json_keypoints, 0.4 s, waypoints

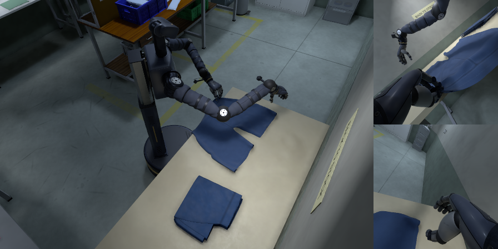R 711 -329 983, 8 3 -100, 95 31 9, 56, tips 15 11 124, 21 82 125, 4 82 125, -12 83 122, -27 85 109. L 406 -58 821, 18 -46 -87, -31 81 -50, 0, tips 20 -46 122, 31 -56 126, 4 -51 125, -13 -47 122, -27 -49 109. Base. Camera -51 -1324 2147, 10 63 -77, 97 -24 -7
{"right": {"points": [700.9, -332.6, 1103.0, 674.8, -340.9, 980.1, 746.5, -317.2, 986.7], "thumb": [14.6, 11.5, 124.2], "index": [21.1, 82.4, 125.1], "middle": [3.8, 82.3, 125.0], "ring": [-12.5, 83.1, 122.0], "little": [-27.3, 85.0, 109.3]}, "left": {"points": [384.8, -2.5, 925.4, 403.4, -50.2, 816.4, 409.5, -66.4, 826.3], "thumb": [19.6, -46.4, 122.4], "index": [30.8, -55.7, 126.4], "middle": [4.4, -50.5, 124.8], "ring": [-12.5, -47.3, 121.7], "little": [-27.4, -49.4, 109.3]}, "base": [0.0, 0.0, 0.000]}

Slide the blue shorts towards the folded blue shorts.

{"right": {"points": [697.3, -339.7, 1102.4, 671.0, -347.8, 979.6, 743.2, -324.6, 986.1], "thumb": [14.6, 11.3, 124.2], "index": [21.1, 81.7, 125.1], "middle": [3.9, 81.9, 125.1], "ring": [-12.5, 83.3, 122.0], "little": [-27.3, 84.4, 109.3]}, "left": {"points": [384.4, -17.6, 925.6, 401.0, -66.0, 816.6, 406.5, -82.5, 826.6], "thumb": [18.8, -70.3, 109.0], "index": [19.8, -36.5, 117.6], "middle": [4.6, -44.3, 120.7], "little": [-27.3, -49.4, 109.3]}, "base": [0.0, 0.0, 0.028]}
